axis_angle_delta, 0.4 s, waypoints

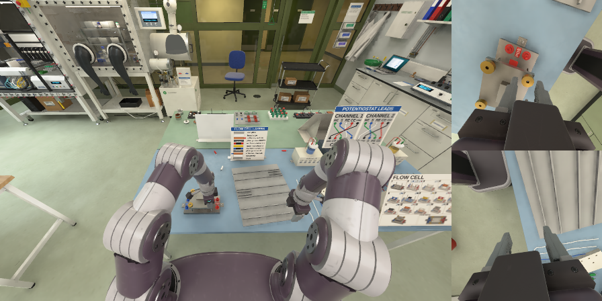R 335 -316 173, 1 0 -100, 100 0 1, 64. L 416 80 114, 1 0 -100, -98 -19 -1, 36. Base. Camera 25 -2 868, 72 -1 -69, -1 -100 0

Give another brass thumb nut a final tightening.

right position: 0.0 0.0 0.0; rotation: 0.90 -0.30 -0.33 0.6
left position: 1.6 2.0 1.5; rotation: 0.00 0.01 1.00 40.3
base: 0.0 0.0 0.0
